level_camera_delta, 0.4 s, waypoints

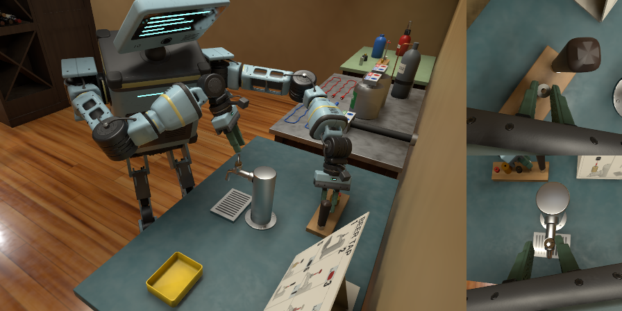R 31 509 857, 43 89 -13, -28 0 -96, 34. L 335 707 787, -7 92 -38, -99 -1 15, 21. Base. Camera 1533, 1 54 84, 100 -2 0

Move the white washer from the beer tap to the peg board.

R499539495500500500500 L500527499500500500490 B500500500
